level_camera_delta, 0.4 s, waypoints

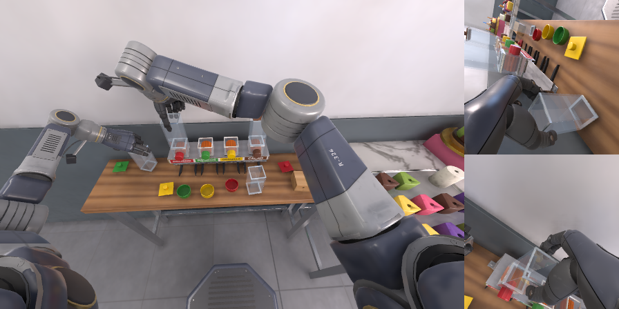R -203 334 439, -2 100 -2, -5 2 100, 55, tips 16 10 124, 24 80 126, 7 80 126, -10 43 56, -23 41 51. L -392 503 453, 10 88 46, -97 0 22, 56, tips 15 -11 124, 24 -82 125, 7 -83 125, -10 -40 66, -22 -39 60. Base. Camera 1419, 0 76 65, 100 0 0

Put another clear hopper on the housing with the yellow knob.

R500490500500500500513t500494500i500508500m500508500r500499504l501499503 L500503500500500500483t500492500i499505500m500505500r500500499l501499499 B500500500
